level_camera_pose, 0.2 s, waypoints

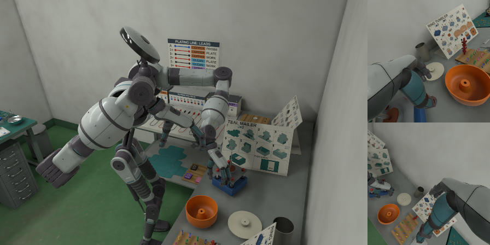R -28 553 789, 1 100 0, 99 0 -11, 119, tips 21 -14 152, 30 130 154, 6 130 155. L 145 964 1036, -7 99 -16, -71 6 70, 60, tips 21 -16 153, 33 -96 155, 9 -97 155. Base. Camera 1127, -2 51 86, 100 3 0
R493638447501600500599500489119t500500500i500500500m500500500 L536741509493599484429506570060t500500500i500500500m500500500 B500500500

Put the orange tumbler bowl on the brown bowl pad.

R493638447501600500599499489119 L531744502494599489442506581056t500498500i500502500m500503500
